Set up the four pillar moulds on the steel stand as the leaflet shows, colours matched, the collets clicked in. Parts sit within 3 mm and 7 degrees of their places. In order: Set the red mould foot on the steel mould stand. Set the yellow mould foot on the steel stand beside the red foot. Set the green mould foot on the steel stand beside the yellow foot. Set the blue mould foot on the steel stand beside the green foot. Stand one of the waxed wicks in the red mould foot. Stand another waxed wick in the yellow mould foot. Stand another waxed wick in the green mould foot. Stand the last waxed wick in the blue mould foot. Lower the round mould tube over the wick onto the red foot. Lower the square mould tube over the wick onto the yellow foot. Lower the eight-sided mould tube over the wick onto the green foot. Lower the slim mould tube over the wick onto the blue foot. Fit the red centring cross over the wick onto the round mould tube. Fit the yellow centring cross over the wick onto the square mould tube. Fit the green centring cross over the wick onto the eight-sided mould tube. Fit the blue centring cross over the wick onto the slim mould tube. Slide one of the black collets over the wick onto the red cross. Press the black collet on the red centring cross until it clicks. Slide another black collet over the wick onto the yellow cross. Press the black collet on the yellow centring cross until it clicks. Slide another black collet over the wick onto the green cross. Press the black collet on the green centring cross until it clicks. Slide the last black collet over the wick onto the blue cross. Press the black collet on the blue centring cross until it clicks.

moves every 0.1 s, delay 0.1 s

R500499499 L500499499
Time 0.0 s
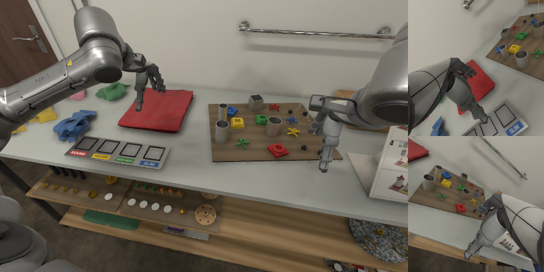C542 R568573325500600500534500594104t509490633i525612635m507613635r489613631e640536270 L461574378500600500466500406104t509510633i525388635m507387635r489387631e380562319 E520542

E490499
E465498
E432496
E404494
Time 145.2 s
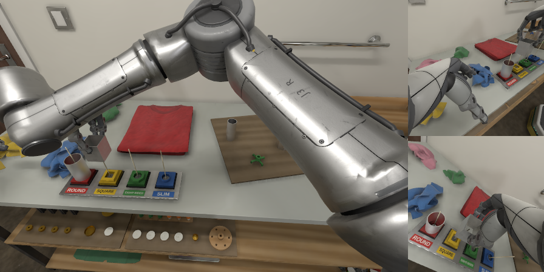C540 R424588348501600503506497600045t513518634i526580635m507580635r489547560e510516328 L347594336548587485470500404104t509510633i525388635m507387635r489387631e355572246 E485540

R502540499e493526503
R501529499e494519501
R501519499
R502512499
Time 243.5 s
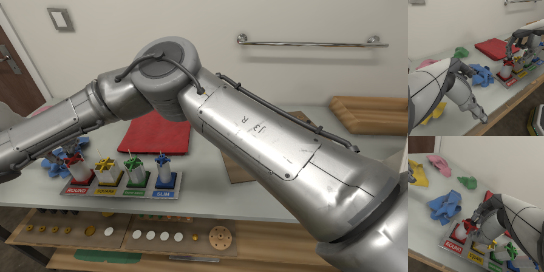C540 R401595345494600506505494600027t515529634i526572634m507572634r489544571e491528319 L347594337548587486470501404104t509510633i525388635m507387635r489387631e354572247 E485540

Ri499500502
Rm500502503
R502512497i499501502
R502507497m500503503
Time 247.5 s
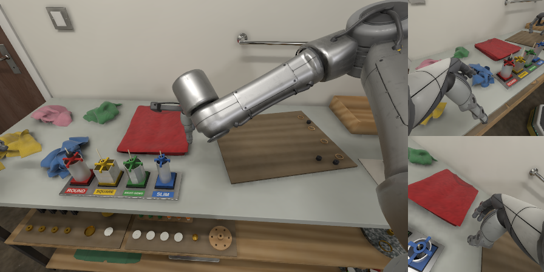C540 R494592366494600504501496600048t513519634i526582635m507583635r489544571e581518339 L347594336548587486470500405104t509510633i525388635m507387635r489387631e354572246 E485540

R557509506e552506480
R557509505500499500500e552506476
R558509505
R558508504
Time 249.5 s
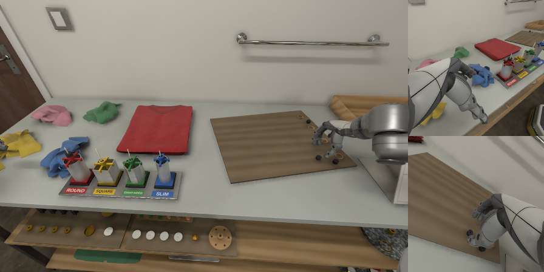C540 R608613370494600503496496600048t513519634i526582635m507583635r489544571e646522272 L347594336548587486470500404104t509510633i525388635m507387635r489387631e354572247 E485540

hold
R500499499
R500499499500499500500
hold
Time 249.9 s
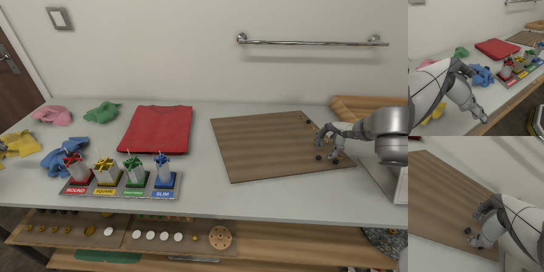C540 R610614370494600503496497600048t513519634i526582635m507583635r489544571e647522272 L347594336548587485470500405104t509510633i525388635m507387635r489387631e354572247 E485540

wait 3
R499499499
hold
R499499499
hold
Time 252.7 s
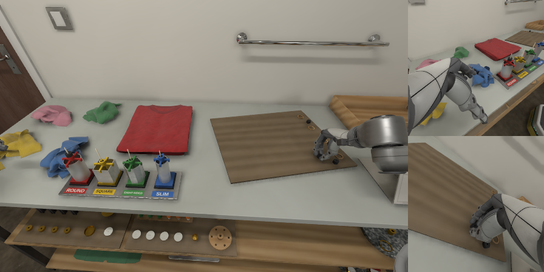C540 R610621370495600503497497600009t516537634i526561635m506562635r489544563e646523276 L347594336548587485470500405104t509510633i525388635m507387635r489387631e354572246 E485540

R462480501t500508497r500501498
R451482501t500508497
R446484501500499500500t500508498r499502499e491500526
R445485502t499509498
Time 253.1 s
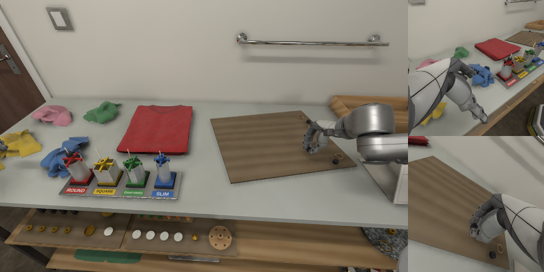C540 R595613371495600503497497600008t516537633i526561635m506562635r489546560e645523279 L347594336548587485470500404104t509510633i525388635m507387635r489387631e354572247 E485540

R444486502t499509498
R445489501t499509498
R444489501t499509498
R444489501500499501500t499509498
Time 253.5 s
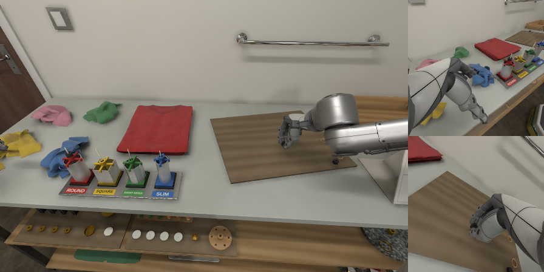C540 R571607372495600503496497600009t516537634i526561635m506562635r488547560e639523293 L347594336548587485470500405104t509510633i525388635m507387635r489387631e354572246 E485540

R444490500t499509497e471498542
R444490499500499500500t499509497e468497542
R444489498t499509497e463497542
R445490497t499509497e459498540
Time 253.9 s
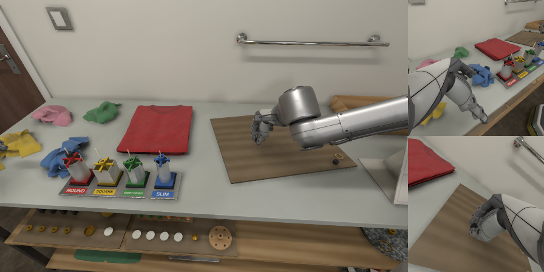C540 R546603372495600503495497600008t516537634i526561635m506562635r488547560e628523310 L347594336548587485470500405104t509510633i525388635m507387635r489387631e354572246 E485540

R445490496t499509497e457496537
R445490495501499500500t499509497e455494534
R445489493t499508498
R445489492t499508498
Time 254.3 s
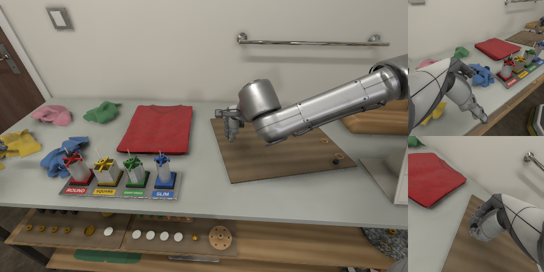C540 R522599371495600503494496600008t516537634i526561635m506562635r488547560e610521326 L347594336548587485470500405104t509510633i525388635m507387635r489387631e354572246 E485540

R445490491t498508498e448494525
R445489491500499501500t498509497e447494521
R446489489t498509497e447494517
R447490488t498509497e446494513
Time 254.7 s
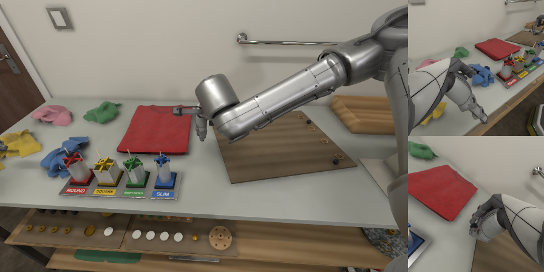C540 R498595367495600503493496600009t516536634i526561635m506562635r488547560e588518336 L347594336548587485470500405104t509510633i525388635m507387635r489387631e354572246 E485540

R447490487t498509498e445495510
R447489485500499500500t498509498e445496507
R447489484t498509498e444495503
R448490484t498509497e446497500
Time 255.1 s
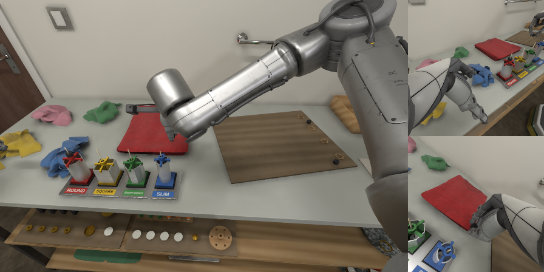C540 R474591362495600503493497600009t516536634i526561635m506562635r488547560e565515341 L347594336548587485470500404104t509510633i525388635m507387635r489387631e354572246 E485540

R448490484t498509497e446498497
R447490484t498509497e446499494
R447491484501499501500t498509497m500495497e447501491
R448492484t498509497e448502488
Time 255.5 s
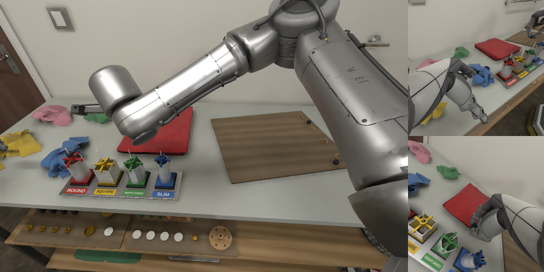C540 R451587355496600503492497600008t516537634i526561635m506562635r488547560e542513339 L347594336548587485470500405104t509510633i525388635m507387635r489387631e355572246 E485540

R451493484t497509497
R456496486t497509497
R468499490t497509497
R481503494t497509497m500495498
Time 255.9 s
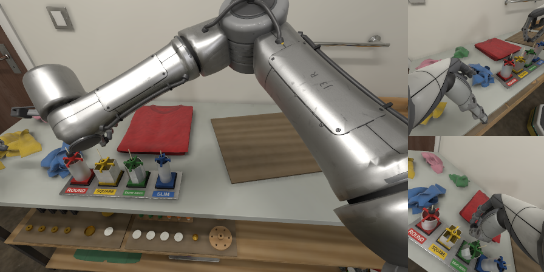C540 R429584349495600503492496600009t516536634i526561635m506562635r488547560e522514334 L347594336548587485470500405104t509510633i525388635m507387635r489387631e355572246 E485540

R493502497t497509497
Rt497509497
Rt497509497
Rt497509497
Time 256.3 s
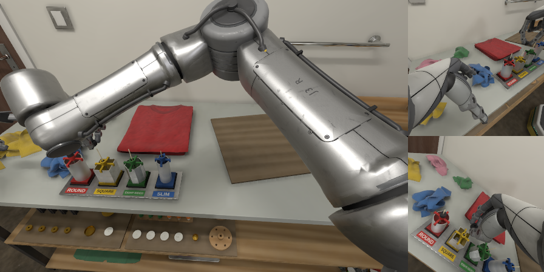C540 R424585348495600504492496600009t516536634i526561635m506562635r488547560e517516332 L347594336548587485470500405104t509510633i525388635m507387635r489387631e355572246 E485540

Rt497509497
Rt497509498
Rt497509498
R503499499t497509498
Rt497509497
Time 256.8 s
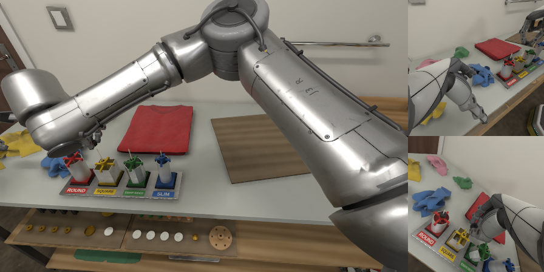C540 R424585348495600504492496600009t516536634i526561635m506562635r488547560e517516332 L347594336548587485470500404104t509510633i525388635m507387635r489387631e355572246 E485540

Rt497509497
Rt496509497
Rt496509497
R501500499499500499500t496509497
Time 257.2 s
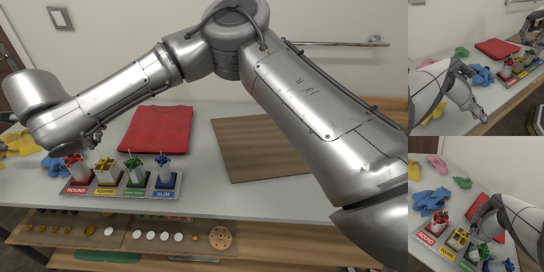C540 R424585348495600504492496600009t516536634i526561635m506562635r488547560e517516332 L347594336548587485470500405104t509510633i525388635m507387635r489387631e355572246 E485540

R501503500498500499500t496509497
R501504500498500499500t496509497
R501504500t496509497m501496499
R501504499t496509497
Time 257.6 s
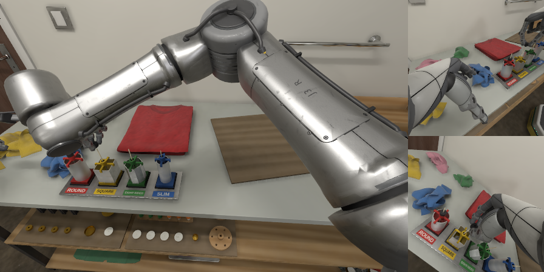C540 R424587348496600501492499600009t516536634i526561635m506562635r488547560e516517332 L347594336548587485470500405104t509510633i525388635m507387635r489387631e355572246 E485540

R501505499t496509497
R502505499t496509497
R502504499t496509497e497502499
R501504499t496509497m499495498
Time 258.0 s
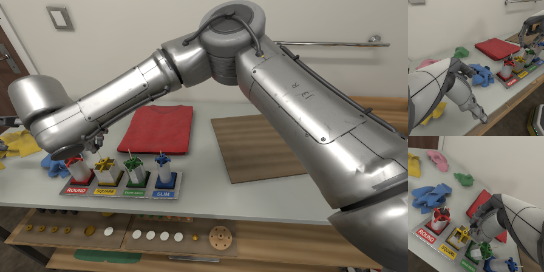C540 R424590348496600501492499600009t516536634i526561635m507562635r488547560e516518333 L347594336548587485470500405104t509510633i525388635m507387635r489387631e355572246 E485540

R501504499t496509497
R501504499t496509498
R501505499t496509498
R501505499t496509498
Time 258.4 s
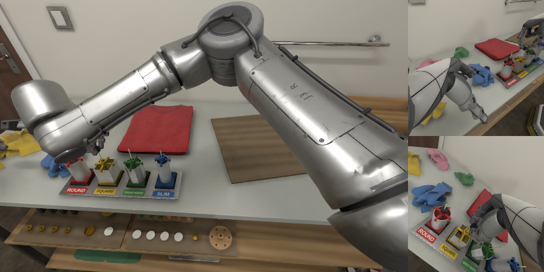C540 R424592348496600501491498600009t516536634i526561635m507562635r488547560e516519333 L347594336548587485470500404104t509510633i525388635m507387635r489387631e355572246 E485540

R502505499t496509497
R502504499t496509497
R502504500t496509497
R501504500t496509497
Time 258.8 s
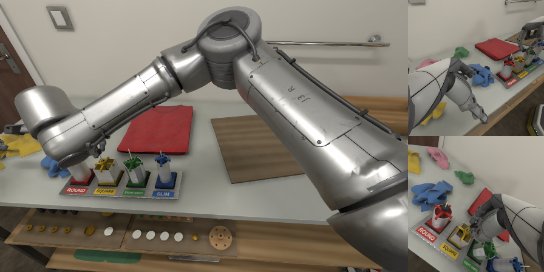C540 R424594347496600501491499600009t516536634i526561635m507562635r488547560e515520333 L347594336548587485470500405104t509510633i525388635m507387635r489387631e355572246 E485540

R501505499t495509497
R501504499t495509497
R502504499t495509497
R502504499t495509497
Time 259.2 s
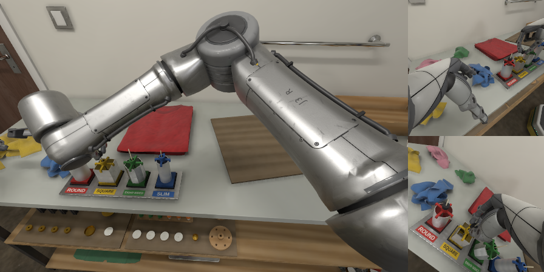C540 R424596348496600501492498600009t516536634i526561635m507562635r488547560e515522333 L347594336548587485470500405104t509510633i525388635m507387635r489387631e355572246 E485540

R501505499t495509497
R501505499t495509497m500495497
R501505499t495509497
R501504499t495509497
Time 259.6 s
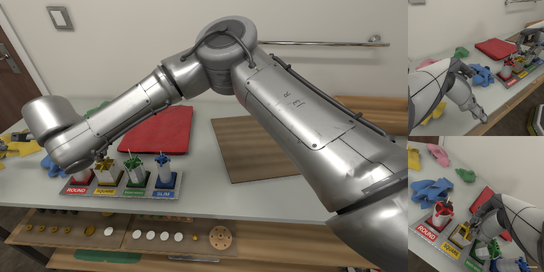C540 R424599348496600501492499600009t516536634i526561635m507562635r488547560e515524333 L347594336548587485470500405104t509510633i525388635m507387635r489387631e355572246 E485540

R501504499t495509497m500495498
R502504499t495509497
R502505499t495509497
R501503500t495509497
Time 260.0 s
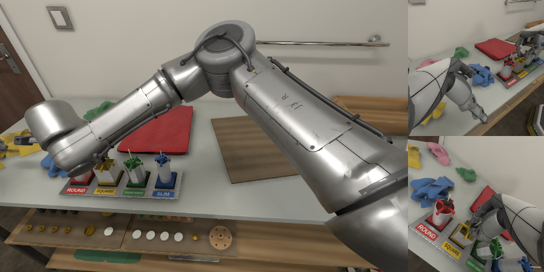C540 R424601348496600501492498600009t516536634i526561635m507562635r488547560e515525334 L347594336548587485470500405104t509510633i525388635m507387635r489387631e355572246 E485540

Rt495509497
R501501499t495509497
Rt495509497
R502501499t495508497
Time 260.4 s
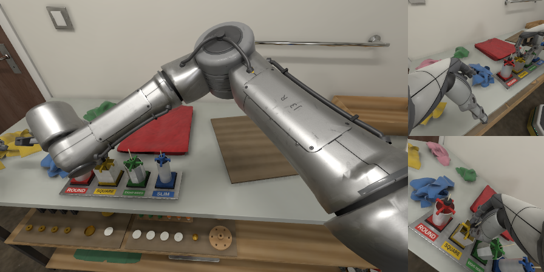C540 R424602348496600501492498600009t516536633i526561635m507562635r488547560e514526334 L347594336548587486470500404104t509510633i525388635m507387635r489387631e355572246 E485540

R502500499t495508498
R502497499t495508498e497497498
R501496499t495509498
Rt495509497i499497499
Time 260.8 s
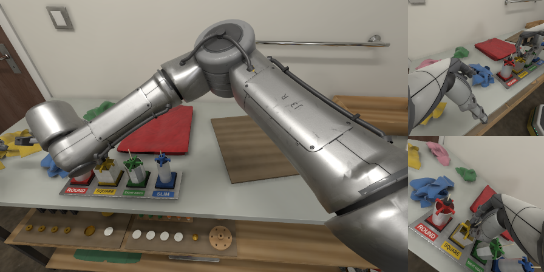C540 R424601348496600501492498600009t516536634i526560635m507562635r488547560e514525334 L347594336548587485470500405104t509510633i525388635m507387635r489387631e355572246 E485540

Rt495509497
Rt495509497
Rt495509497
R502500499t495509497
R502501499501500500500t495509497
